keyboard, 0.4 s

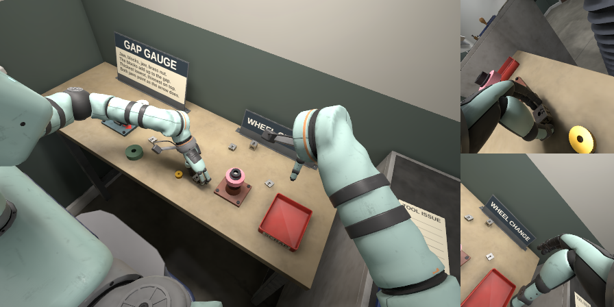R 194 412 320, 0 100 0, 56 0 83, 81, tips 13 -10 103, 18 89 104, 3 90 105. L -61 673 432, 0 100 0, -76 0 64, 38, tips 13 -14 104, 18 -65 105, 3 -64 105. Base. Camera 1507, 6 78 63, 100 -8 0

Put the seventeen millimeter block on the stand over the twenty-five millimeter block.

L> x14 thumb 0 -5 0 index 0 4 0 middle 0 2 1
